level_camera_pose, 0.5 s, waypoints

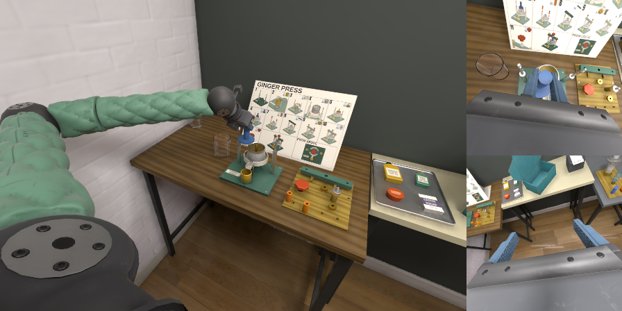R 683 196 -138, 33 65 69, 88 6 -47, 110. L 54 386 744, 43 70 57, 79 1 -61, 23. Base. Head 41 35. Camera 614, 0 58 82, 100 0 0
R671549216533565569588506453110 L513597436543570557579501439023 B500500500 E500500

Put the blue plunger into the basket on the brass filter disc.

R671549215 L525600440546570555576501435017
